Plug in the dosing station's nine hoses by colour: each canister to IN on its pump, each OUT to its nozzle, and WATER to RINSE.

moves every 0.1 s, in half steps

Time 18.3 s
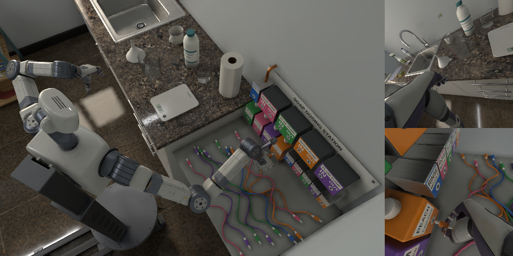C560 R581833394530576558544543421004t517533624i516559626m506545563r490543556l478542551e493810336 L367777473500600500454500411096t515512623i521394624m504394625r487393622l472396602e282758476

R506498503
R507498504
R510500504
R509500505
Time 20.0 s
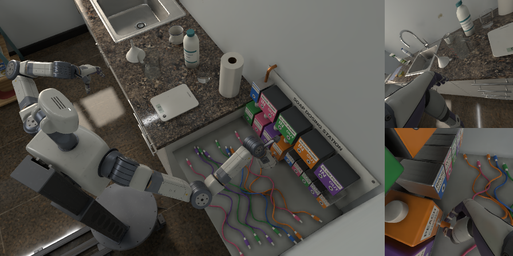C560 R584832396530576558544543421002t513535624i519559626m506545563r490543556l478542551e495808340 L367777472500600500454500411096t515512623i521394624m504394625r487393622l472396602e282758476

R509498511t507525490i503471486
hold
Ri505472487
R506502508
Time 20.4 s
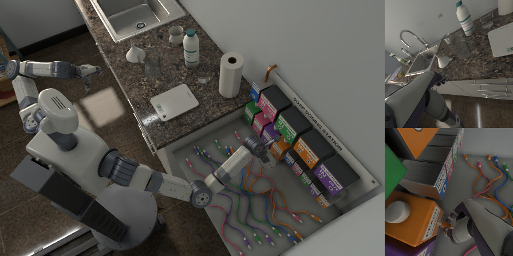C560 R585832396530576558544543421002t512535624i516559626m506545563r490543556l478542551e495808341 L367777472500600500454500411096t515512623i521394624m504394625r487393622l472396602e282758476

hold
hold
Rt508525489
hold
R502502504t504513496i502485495
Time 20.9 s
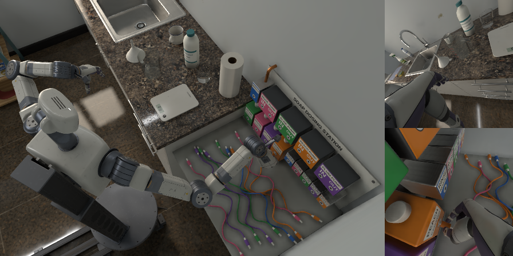C560 R585832396530576558544543421002t514535624i516559626m506545563r490543556l478542551e495808341 L367777472500600500454500411096t515512623i521394624m504394625r487393622l472396602e282758476

R501502499t499500500i500499500
R501502496t500498500i500502500
R500502497t500496500i500504500
R494502497501500499500t501495500i499507499m500500502r500499502l500499501
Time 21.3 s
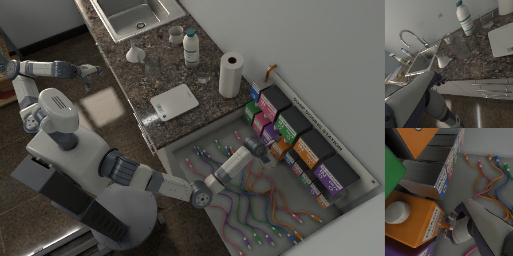C560 R585832396530576558544543421006t513532624i516561626m506545563r490543556l478542551e495808340 L367777473500600500454500411096t515512623i521394624m504394625r487393622l472396602e282758476

R487504496503502497500t501495500i499505499m500497504r500496504l501497503
R481506494504502496500t501498500m500499507r500499505l500499504
R480506493504502496500t501500500i500499500m500500504r500499503l500499503e487514472
R484504494504502496500i500499500m500500503r500501505l500499506e492510476
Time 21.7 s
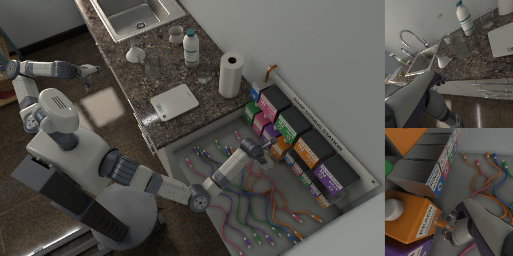C560 R582833395533573560544544422012t514528624i515566625m507543569r490541560l478540554e493811336 L367777473500600500454500411096t515512623i521394624m504394625r487393622l472396602e282758476

Rm500500502
hold
Rm500500502r500500502
Rm500500502
Rm500500502r500499501
Rm500500502r500499501
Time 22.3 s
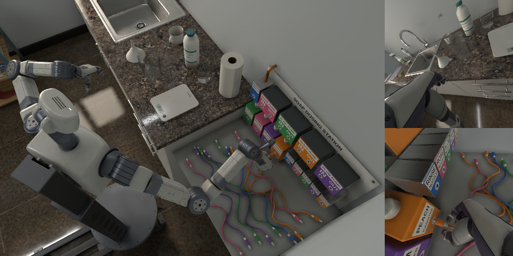C560 R581833395534572560544544422010t514528624i515565625m507543571r490541565l478539559e492812335 L367777473500600500454500411096t515512623i521394624m504394625r487393622l472396602e282758476

Rt501504500i501495500m499501503
R497500500499502499500
R496500502497502500500
Rt500503500i500495500
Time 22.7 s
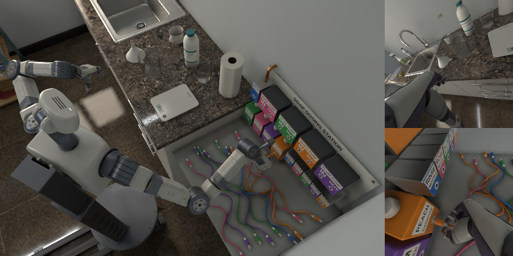C560 R581833395534573559544543421005t515532624i516561625m506544574r490540566l478539559e492812335 L367777473500600500454500411096t515512623i521394624m504394625r487393622l472396602e282758476

Rt500503500i500496500
Ri500495500
Rt500503500
Rt500503501i500500499
